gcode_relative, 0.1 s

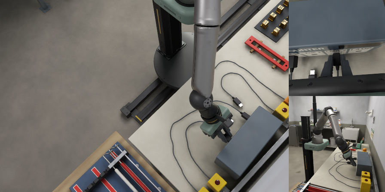R 582 -386 44, 56 5 -82, 8 -100 0, 17. Camera 682 -696 1204, -35 17 -92, 68 72 -13

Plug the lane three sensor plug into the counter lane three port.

G91 G1 X1.5 Y0.1 Z0.0 A0.0 B0.0 C0.0 S0.0
